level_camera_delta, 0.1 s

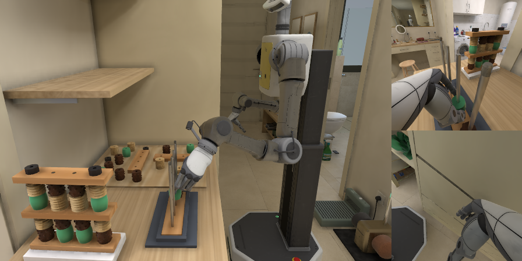R 249 558 1602, 38 93 0, -93 38 0, 104, tips 9 -10 133, 25 112 135, 7 113 135, -11 113 131. L -69 428 732, -53 84 12, 17 -3 98, 21, tips 14 -24 134, 16 -74 135, 7 -49 68, -11 -46 60. Base. Camera 1400, 0 31 95, 100 1 0

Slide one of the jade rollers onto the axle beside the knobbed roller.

R500500500i500500500m500500500r500500500 L501520500500500500485t502474493i504524492m500501500r500501501 B500500500
